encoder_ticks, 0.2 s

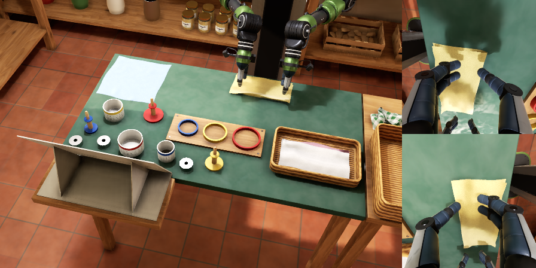R joints -29 -18 116 -20 -64 -148, 384 -92 58, 0 0 -100, -100 0 0, 30, tips 0 -24 146, 12 23 147, -12 23 147. L joints -29 -17 116 -20 -63 -147, 386 90 58, 0 0 -100, 100 0 0, 30, tips 0 24 146, 12 -23 147, -12 -23 147. Torso joints 748. Base. Camera 1643 17 1187, -63 -14 -76, -23 97 1
1717,1848,3365,1816,1324,369,30,0,-24,146,12,23,147,-12,23,147,1717,1850,3362,1817,1327,370,30,0,24,146,12,-23,147,-12,-23,147,748,0,0,2048

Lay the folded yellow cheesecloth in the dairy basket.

1738,1876,3331,1826,1337,350,30,0,-24,146,12,23,146,-12,23,147,1734,1877,3330,1825,1340,355,30,0,24,146,12,-24,147,-12,-23,146,748,0,0,2048
